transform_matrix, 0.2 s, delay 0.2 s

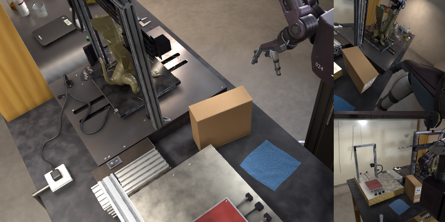R 290 -113 257, 20 13 -97, 12 -99 -11, 81, tips 13 -11 103, 20 89 104, 5 90 105, -9 34 55, -18 33 50. Camera 945 518 1173, -25 -58 -77, -83 54 -14
matrix: 0.974 0.118 0.196 0.290 0.094 -0.987 0.128 -0.113 0.208 -0.106 -0.972 0.257; gripper: 0.081; thumb: 0.013 -0.011 0.103; index: 0.020 0.089 0.104; middle: 0.005 0.090 0.105; ring: -0.009 0.034 0.055; little: -0.018 0.033 0.050

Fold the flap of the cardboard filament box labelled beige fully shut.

done
